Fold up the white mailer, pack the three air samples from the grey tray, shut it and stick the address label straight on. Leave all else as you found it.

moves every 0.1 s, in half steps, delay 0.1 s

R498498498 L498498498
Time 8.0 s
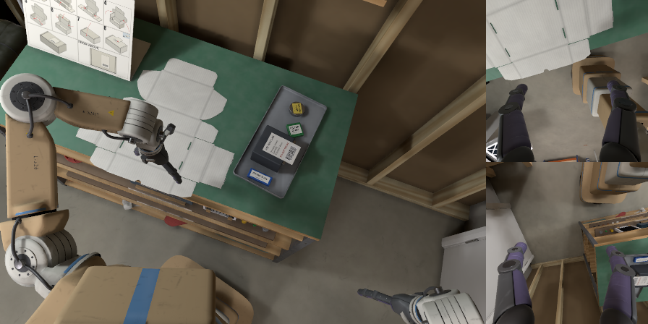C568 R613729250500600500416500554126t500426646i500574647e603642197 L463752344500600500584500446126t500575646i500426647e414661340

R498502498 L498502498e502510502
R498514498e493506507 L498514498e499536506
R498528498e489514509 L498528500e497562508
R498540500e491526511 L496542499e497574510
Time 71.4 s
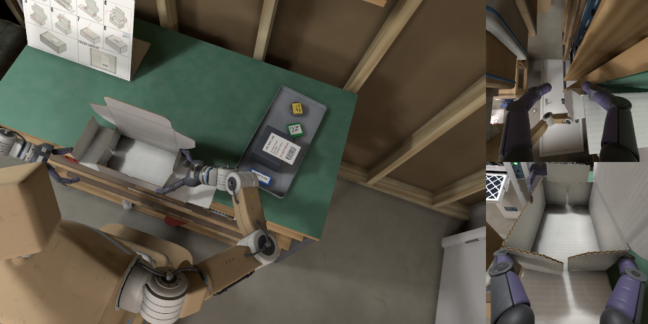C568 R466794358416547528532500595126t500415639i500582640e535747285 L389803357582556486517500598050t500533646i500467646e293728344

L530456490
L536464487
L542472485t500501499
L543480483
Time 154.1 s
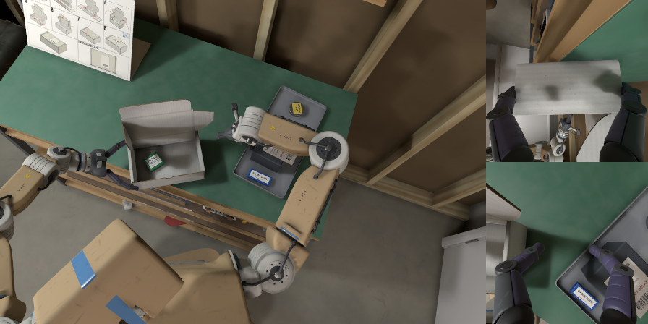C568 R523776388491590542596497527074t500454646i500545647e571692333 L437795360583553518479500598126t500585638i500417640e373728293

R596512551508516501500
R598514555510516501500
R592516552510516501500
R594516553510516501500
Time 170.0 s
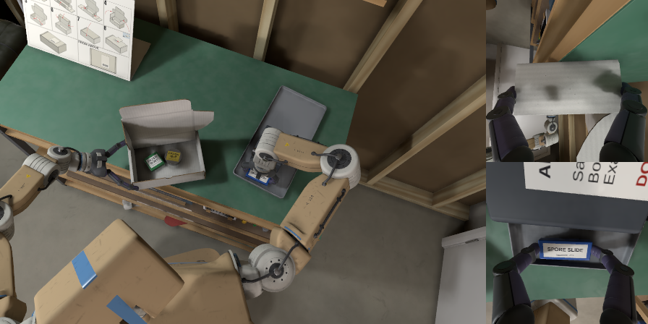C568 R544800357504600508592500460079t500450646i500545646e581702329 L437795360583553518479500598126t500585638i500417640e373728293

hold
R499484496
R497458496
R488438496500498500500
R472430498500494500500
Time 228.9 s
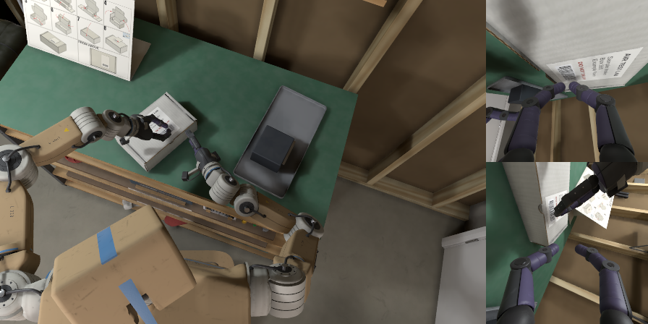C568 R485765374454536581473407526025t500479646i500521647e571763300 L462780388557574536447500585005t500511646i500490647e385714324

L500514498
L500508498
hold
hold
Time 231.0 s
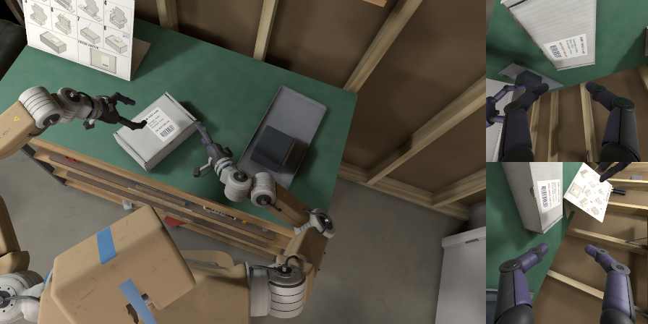C568 R493756374454536581473407526059t500462646i500537647e578757302 L443752387557574536447500585060t500539646i500462647e370698317

hold
hold
hold
hold
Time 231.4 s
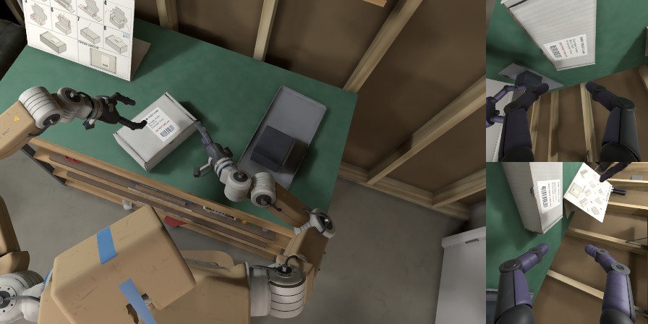C568 R493756374454536581473407526059t500462646i500537647e578757302 L443752387557574536447500585060t500539646i500462647e370698317

hold
hold
hold
hold
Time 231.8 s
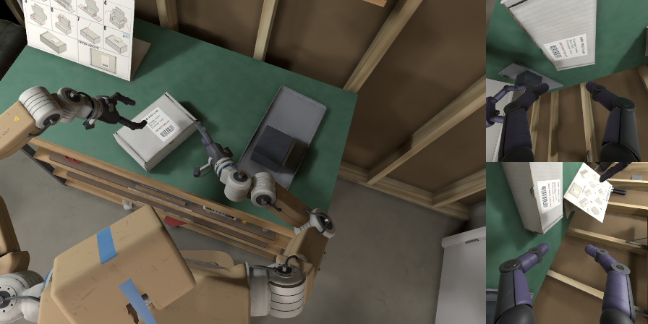C568 R493756374454536581473407526059t500462646i500537647e578757302 L443752387557574536447500585060t500539646i500462647e370698317

done
